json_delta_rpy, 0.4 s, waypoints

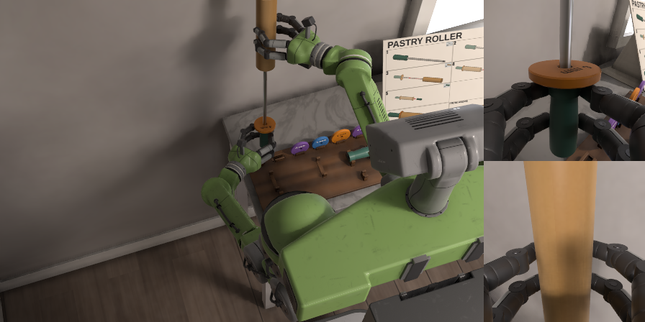R 677 65 501, 80 58 -13, 56 -81 -15, 40, tips 18 -28 145, 18 28 146, -18 29 146, -18 -28 146. L 614 87 133, 65 -74 -16, -74 -67 8, 22, tips 18 19 145, 18 -19 146, -18 -19 146, -18 19 146. Base. Camera -333 400 1710, 48 -12 -87, -30 -95 -3

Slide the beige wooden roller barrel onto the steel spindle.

{"right": {"position": {"x": -24.0, "y": 8.2, "z": -140.5}, "rotation": {"roll": -0.1, "pitch": 0.0, "yaw": -0.1}, "grip": 0.21, "thumb": {"thumb_x": 0.0, "thumb_y": 29.9, "thumb_z": -12.8}, "index": {"index_x": 0.0, "index_y": -44.0, "index_z": -21.6}, "middle": {"middle_x": 0.0, "middle_y": -44.7, "middle_z": -21.7}, "ring": {"ring_x": 0.0, "ring_y": 43.2, "ring_z": -21.6}}, "left": {"position": {"x": -0.4, "y": 0.2, "z": 0.7}, "grip": 0.07, "thumb": {"thumb_x": 0.0, "thumb_y": -29.8, "thumb_z": -16.7}, "index": {"index_x": 0.0, "index_y": 42.2, "index_z": -24.1}, "middle": {"middle_x": 0.0, "middle_y": 41.2, "middle_z": -24.0}, "ring": {"ring_x": 0.0, "ring_y": -42.0, "ring_z": -26.2}}}
